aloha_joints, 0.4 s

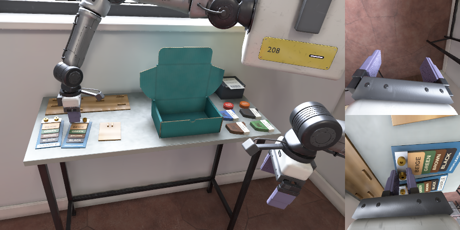R joints -3 99 -59 85 116 -31 -142, 208 -708 839, 0 0 -100, 89 46 0, 20. L joints 54 14 -68 104 -122 99 -7, 442 -35 963, 2 -16 -99, -100 -9 0, 94. Torso joints 399. Base. Camera 900 -199 1395, -82 -16 -54, -25 97 8
[0.944, 0.236, -1.183, 1.810, -2.121, 1.728, -0.119, 1.00, -0.057, 1.720, -1.029, 1.482, 2.026, -0.539, -2.482, 0.22, 0.399, 0.000, 0.000, 0.000]

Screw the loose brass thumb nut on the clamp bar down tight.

[0.945, 0.236, -1.183, 1.810, -2.121, 1.729, -0.119, 1.00, -0.057, 1.718, -1.027, 1.479, 2.029, -0.540, -2.473, 0.00, 0.399, 0.000, 0.000, 0.000]
